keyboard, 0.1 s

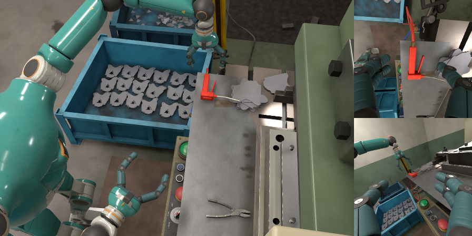R -81 935 401, 55 3 84, 80 27 -53, 92, tips 0 -57 146, 12 51 147, -12 51 147. L 104 1016 856, 10 99 -10, 99 -11 -13, 91, tips 0 57 146, 12 -51 147, -12 -51 147. Camera 2011, 0 85 52, 100 0 0

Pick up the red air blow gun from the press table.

R> d12 f3 w18 i1 e2 j2 x17 thumb 0 2 0 index 0 -2 0 middle 0 -2 0 L> d2 f7 s1 x15 thumb 0 -3 0 index 0 3 0 middle 0 3 0
